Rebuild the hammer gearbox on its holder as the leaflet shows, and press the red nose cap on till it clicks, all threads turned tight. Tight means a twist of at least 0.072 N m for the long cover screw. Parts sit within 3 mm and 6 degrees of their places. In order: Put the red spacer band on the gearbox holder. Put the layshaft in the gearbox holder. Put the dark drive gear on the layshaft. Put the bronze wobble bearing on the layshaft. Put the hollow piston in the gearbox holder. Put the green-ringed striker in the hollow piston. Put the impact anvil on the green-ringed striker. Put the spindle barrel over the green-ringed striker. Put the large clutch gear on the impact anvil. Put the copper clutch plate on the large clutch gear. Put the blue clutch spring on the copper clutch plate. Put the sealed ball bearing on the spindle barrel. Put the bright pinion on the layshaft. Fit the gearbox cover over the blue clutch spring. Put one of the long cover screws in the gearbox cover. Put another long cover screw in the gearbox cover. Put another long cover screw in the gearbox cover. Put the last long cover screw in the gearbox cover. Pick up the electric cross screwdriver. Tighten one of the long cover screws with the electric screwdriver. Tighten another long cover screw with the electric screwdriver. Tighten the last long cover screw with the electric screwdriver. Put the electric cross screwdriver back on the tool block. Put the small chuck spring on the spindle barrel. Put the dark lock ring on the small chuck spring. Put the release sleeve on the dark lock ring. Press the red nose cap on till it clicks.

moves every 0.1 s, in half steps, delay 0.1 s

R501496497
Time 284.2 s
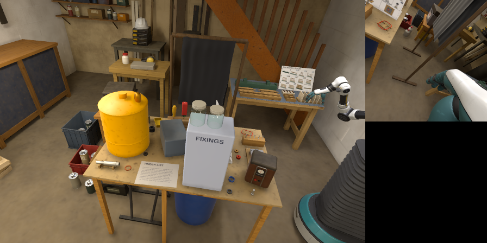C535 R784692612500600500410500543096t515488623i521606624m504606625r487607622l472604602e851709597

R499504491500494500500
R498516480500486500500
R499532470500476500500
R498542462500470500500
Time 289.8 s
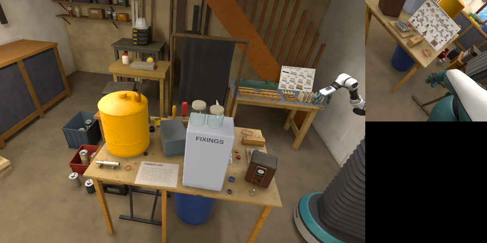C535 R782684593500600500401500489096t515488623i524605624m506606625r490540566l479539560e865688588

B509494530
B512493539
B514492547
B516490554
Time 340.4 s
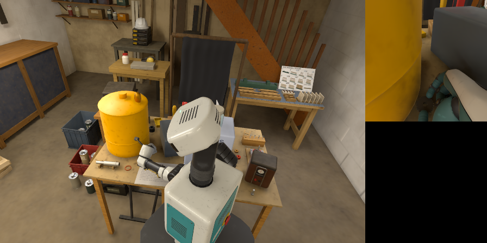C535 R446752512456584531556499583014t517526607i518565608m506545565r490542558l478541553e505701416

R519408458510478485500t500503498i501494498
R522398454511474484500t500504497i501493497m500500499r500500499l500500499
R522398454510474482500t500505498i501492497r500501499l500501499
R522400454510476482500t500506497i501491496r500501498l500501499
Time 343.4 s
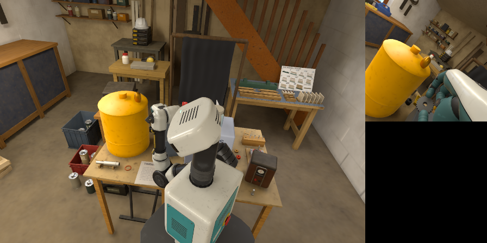C535 R470651468481591537458458581014t517526607i518565608m506545565r490542557l479541552e487691410

B492499505
B483498511
B474498516
B466497522
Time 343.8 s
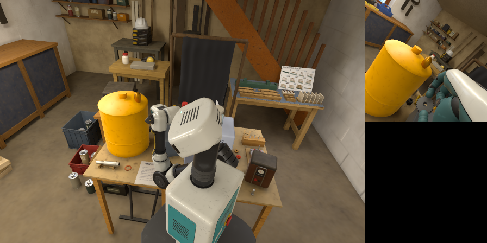C535 R470651466480591537457458580014t517526607i518565608m506545565r490542557l479541552e489691408

B458496527
B451495531
B444494535
B440493538
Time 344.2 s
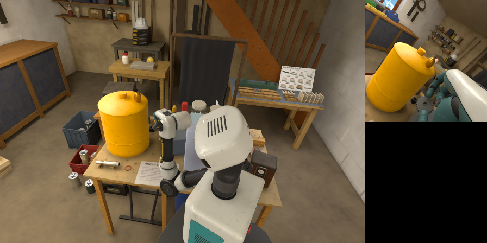C535 R476651452477591535451458576014t517526607i518565608m506545565r490542557l479541552e499691397

B435492542
B433492543
B430492545
B430492545
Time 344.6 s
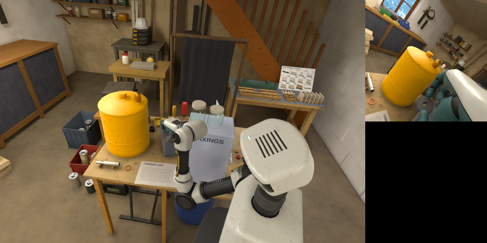C535 R488651433473591532442458570014t517526607i518565608m506545565r490542557l479541552e517691381

B430491545
B433492543
B434492542
B439493538
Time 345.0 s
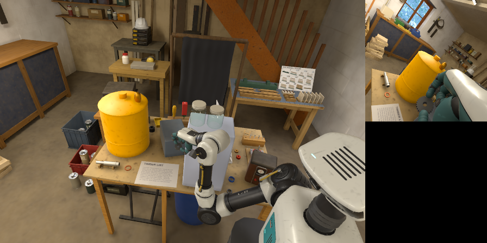C535 R502651414469591528433458561014t517526607i518565608m506545565r490542557l479541552e538691366

B443494536
B450495532
B456495528
B464496523
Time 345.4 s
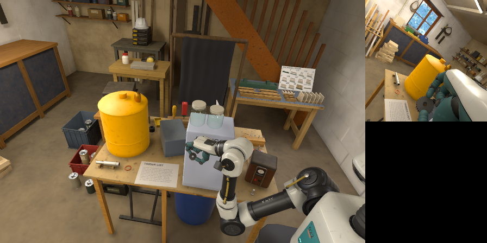C535 R517650400466591525427458554014t517526607i518565608m506545565r490542557l479541552e557691356

B473497518
B481498513
B490499506
B495499499
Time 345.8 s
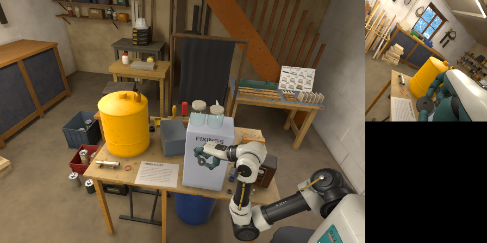C535 R525650394464591523424458549014t517526607i518565608m506545565r490542557l479541552e567691352

B493496487
B485491474
B476487461
B469483449
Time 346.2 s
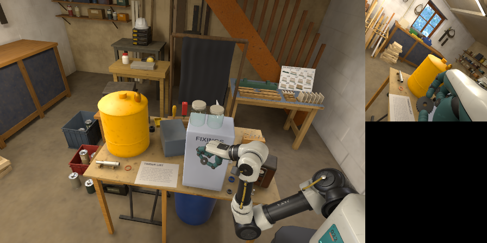C535 R529651398466591524425458552014t517526607i518565608m506545565r490542557l479541552e573691356

B463480440
B459478433
B457477430
B456477428
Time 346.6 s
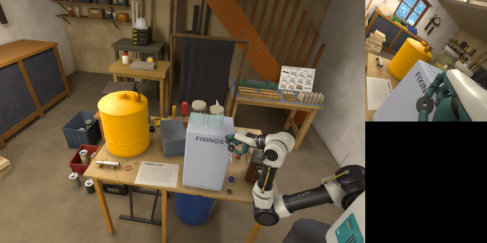C535 R565651419470591529436458564014t517526607i518565608m506545565r490542557l479541552e598691369

B458478431
B460479435
B466481444
B472484453
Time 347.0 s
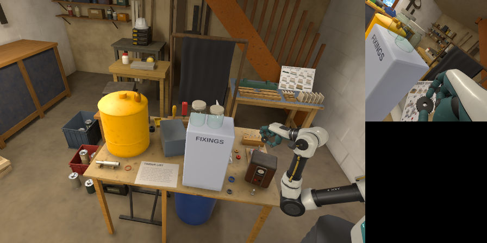C535 R609651435477591535450458576014t517526607i518565608m506545565r490542557l479541552e630691379

B479488465
B487492478
hold
hold
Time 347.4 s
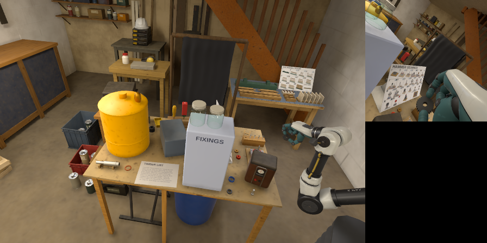C535 R634650439480591537459458581014t517526607i518565608m506545565r490542557l479541552e648691381

hold
hold
hold
hold
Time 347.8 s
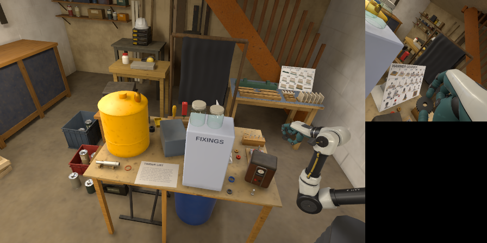C535 R632651440481591537459458581014t517526607i518565608m506545565r490542557l479541552e649691382

hold
hold
hold
R501514513497502502500
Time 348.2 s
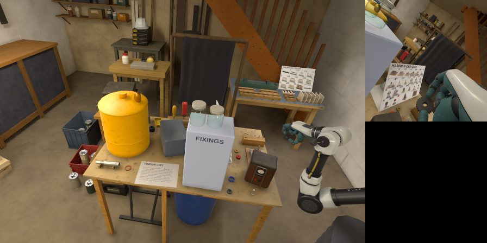C535 R633651440481591537459458581014t517526607i518565608m506545565r490542557l479541552e649691382

R508532533494504506500
R515554552489504509500
R517566564486504511500i500494498l500500501
R516572570484506512500t501504498i501493497l500501500
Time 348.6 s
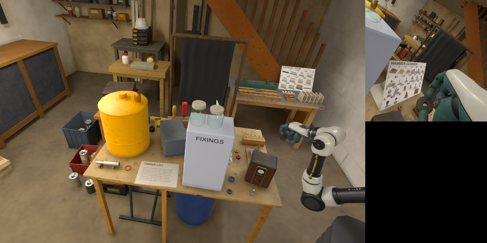C535 R634657446479592534462460584014t517526607i518565608m506545565r490542557l479541552e664698390

R513572569485506514500m500500499r499501499
R511572566485506514500t500505497i501492496l500501499
R512574567485506514500t500506497i501491496m500500498
R512572567487506513500t500507497r500500499l500500499
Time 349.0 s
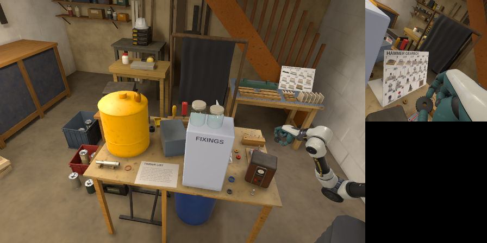C535 R637673461473593524469468589014t518526607i517565608m506545564r490543557l478542552e701700404

R511572570487506513500
R512572572485506514500
R514574573485506514500
R512574572487506513500
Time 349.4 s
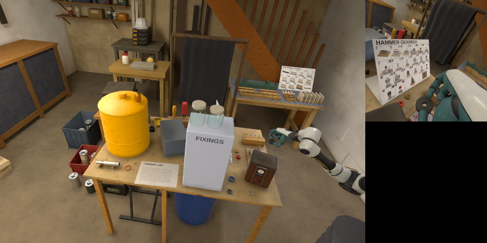C535 R639689476465593515475476594014t518526607i517565608m506545563r490543556l478542551e721693408

R512576572487508513500
R512574572487508513500
R514574573487506513500
R515574572486506511500
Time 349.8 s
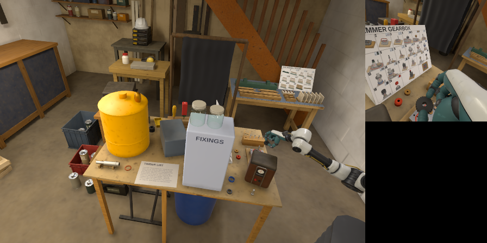C535 R642705491458590506481484597014t518526607i517565608m506545563r490543556l478542551e722691410

R514574571486506511500
R511574570487508513500
R513572569487508513500
R510560557489506509500
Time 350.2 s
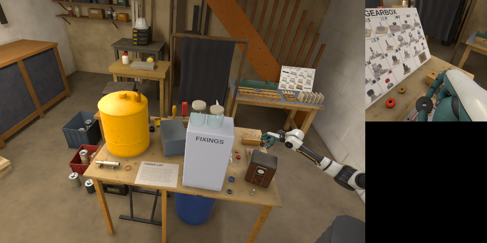C535 R645721506450587498486494599014t518526607i517565608m506545563r490543556l478542551e713690413

R506542538494504506500
R501522518498502504500
hold
hold
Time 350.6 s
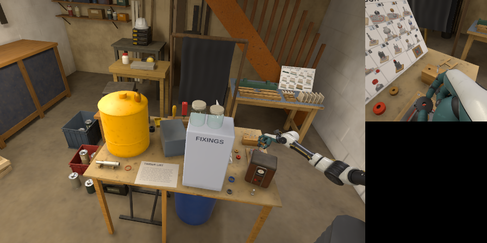C535 R646731515445584494489500599014t518526607i517565608m506545563r490543556l478542551e703687417

Rt498505497i501493497
Rt498503498i501495498
R501496497m500500501r500500501l501500501
R504496500502500499500m500500502
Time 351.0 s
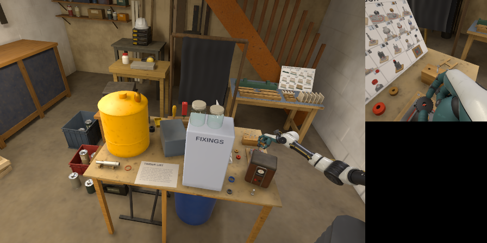C535 R646731515446584494490500599014t517526607i517565608m506545563r490543556l478542551e703687417

R504496500502496499500t500502498l501499501
R503498498503488501500
R502500499501482502500
R502500499500482500500
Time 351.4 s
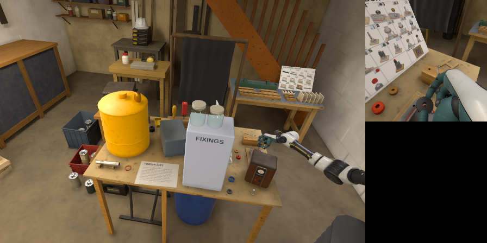C535 R647732516446584493486499599014t517526607i518565608m506545565r490543557l479541552e703686418

R501498497
R500500496500504500500r500500501
R500500493500514500500
R500498493500518500500
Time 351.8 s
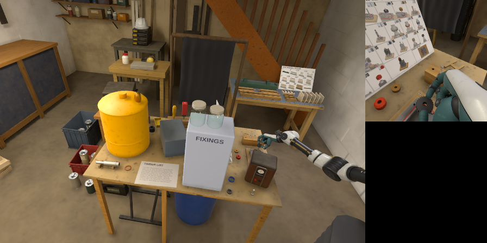C535 R647733516446584490480499598014t517526607i518565608m506545565r490542557l479541552e701683420

R501498495500518500500
R500500496500516500500
R500502496500512500500
hold
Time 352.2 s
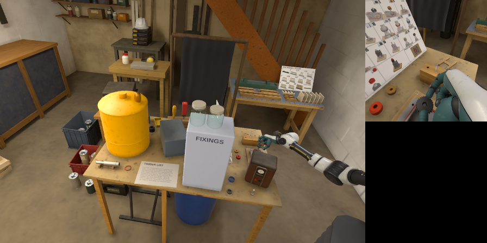C535 R647734516446584496492499600014t517526607i518565608m506545565r490542558l479541552e703687417

hold
hold
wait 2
R501494495
hold
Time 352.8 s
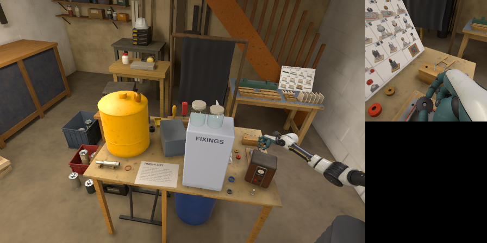C535 R647734516445584497494499600014t517526607i518565608m506545565r490542558l479541552e702688416

R502494496
hold
hold
hold
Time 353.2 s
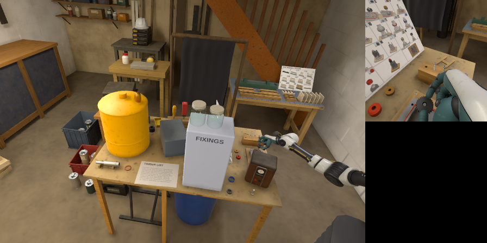C535 R647734516445584497494499600014t517526607i518565608m506545565r490542558l479541552e703688416

R500510496
R500524496
R500534496
R501532497
R500532496
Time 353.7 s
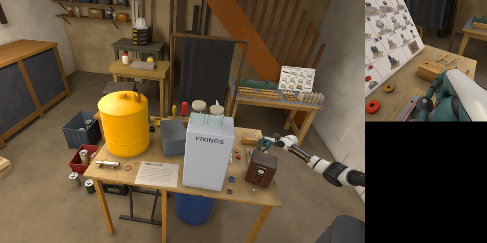C535 R647739516445584497494499600014t517526607i518565608m506545565r490542558l479541552e701688416

R500526496
R501514497
R501502497
hold
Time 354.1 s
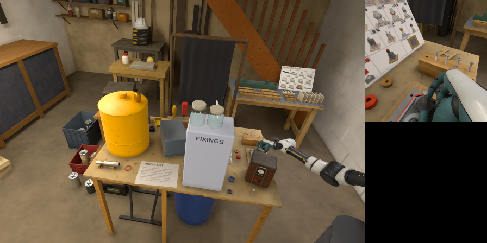C535 R647745516445584497494499600014t517526607i518565608m506545565r490542558l479541552e697688416

hold
hold
hold
Rt500501499i501497499
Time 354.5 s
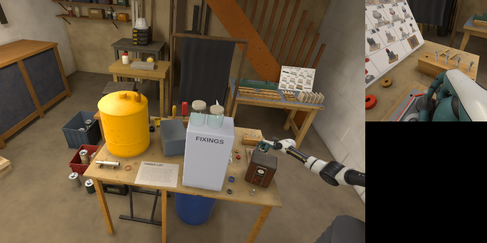C535 R647745516445584497494499600014t517526607i518565608m506545565r490542558l479541552e697687416

Rt499500500i500499500
Rt500498500i500502500
Rt499495501i499505500
Rt500491501i499510500m500499502r500500502l500500502
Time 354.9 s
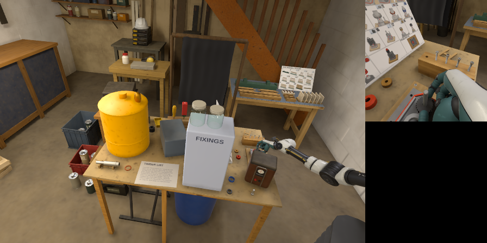C535 R647745516445584497494499600014t517526607i518565609m506545565r490542558l479541552e697687416

Rt500494499i499508499m500499505r500500503l501498503
Rm500499507r500498506l500499505
Rt500500499m500500506l500499504
R501482495m500500504l500500503
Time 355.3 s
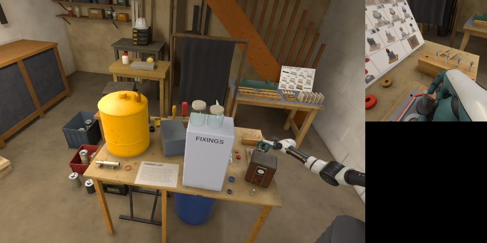C535 R647745516445584497494499600026t517518607i517575608m506543570r490542562l479539556e697687416

R501460495r500500502
R500438496m500500501l500500502
R501424497m500500501
R501424497
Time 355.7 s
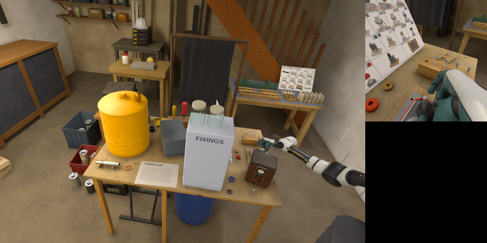C535 R647739516446584498494499600026t516518607i517575608m506543573r490541565l478539559e701688416

R501432497
R500452496
R500474496l501500500
hold
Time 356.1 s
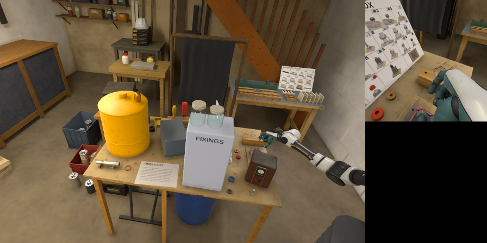C535 R647726516446584498494499600026t516518607i517575608m506543574r490541566l478539560e706687417

hold
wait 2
Rt500499504i499503506
Rt501492512i498512514
Rt501481516i499523515
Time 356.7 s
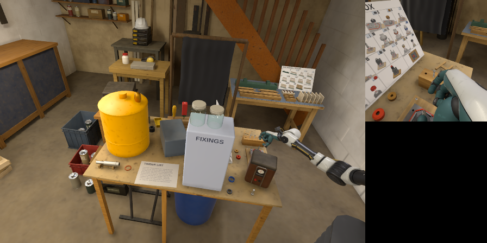C535 R647725516445584497494499600027t516518608i516576609m506543574r490541566l479539560e706687417

Rt498474512i500525509
Rt501479505i501515502
Rt499489500i501506500
Rt499496499i500501500
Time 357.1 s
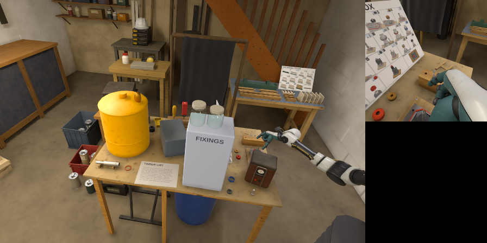C535 R647725516445584497494499600067t516492624i515604624m506543574r490541566l479539560e706687417

hold
hold
hold
B503502498
B508505495
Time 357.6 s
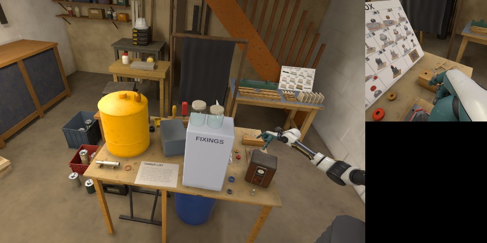C535 R647725516445584497494499600071t515488623i515605624m506543574r490541566l479539560e706687417

B514509491
B520514486
B526518482
B531521479
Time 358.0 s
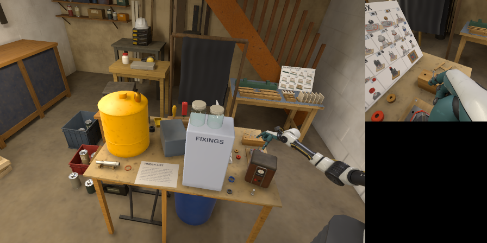C535 R647725517445584499497499600071t515488623i515605624m506543574r490541566l479539560e702687416

B535523476
B540526473
R500498500 B544529471
B547531469
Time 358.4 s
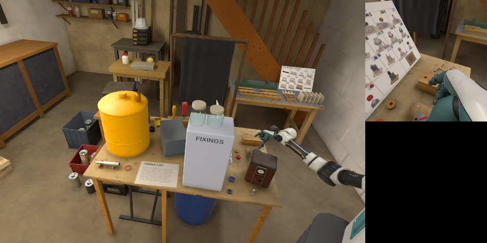C535 R643725520445584503504499600071t515488623i515605624m506543574r490541566l479539560e692687416

B548532468
B551533466
B551532466
B550532466
